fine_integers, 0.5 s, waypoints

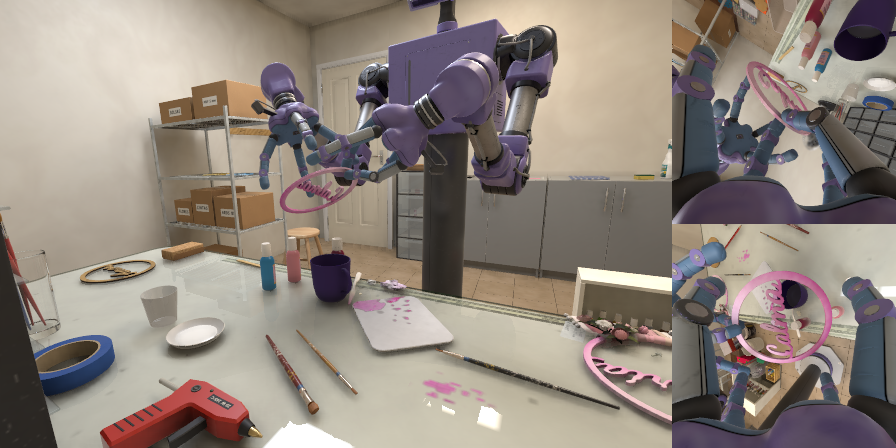R 608 -103 266, 20 54 -82, -60 -59 -54, 195, tips 0 -110 179, 109 0 179, 0 109 179, -109 0 179. L 608 10 267, 12 -84 -52, 20 54 -82, 0, tips 0 8 178, 120 0 176, 0 -9 178, -115 0 177. Camera 1189 422 301, -77 -60 -21, -61 79 -4
60782,-10294,26618,-23668,8854,44,19540,0,-10959,17893,10938,-1,17899,-2,10938,17899,-10938,-2,17899,60755,1009,26731,1716,25699,-14122,0,0,833,17813,12021,1,17579,-3,-913,17825,-11537,3,17748

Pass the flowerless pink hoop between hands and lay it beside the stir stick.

61501,-7828,23175,-23455,8722,161,19540,0,-10955,17894,10935,-1,17901,-2,10935,17901,-10935,-1,17901,60757,1020,26738,1706,25686,-14134,0,0,-1943,15817,12014,1,17585,-3,2857,14679,-11532,3,17752
